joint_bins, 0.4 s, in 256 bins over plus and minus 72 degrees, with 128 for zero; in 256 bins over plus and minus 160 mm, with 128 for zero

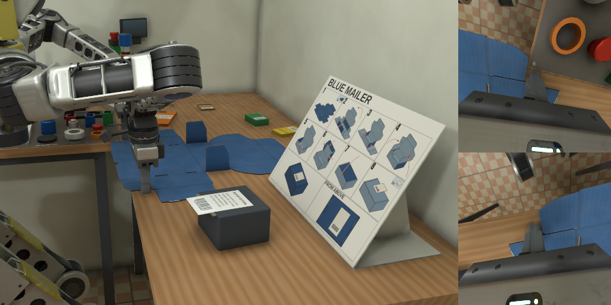R joints 107 38 -122 130 -94 65 -81, 311 -133 12, 0 0 -100, 18 98 0, 0. L joints 108 58 -125 117 -90 69 -135, 383 258 12, 0 0 -100, 18 98 0, 0. Torso joints 310. Base. Camera -49 -1215 527, 44 82 -35, 88 -47 2

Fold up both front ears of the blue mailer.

127 124 130 126 129 128 130 0 128 126 129 129 128 128 131 0 128 128 128 128
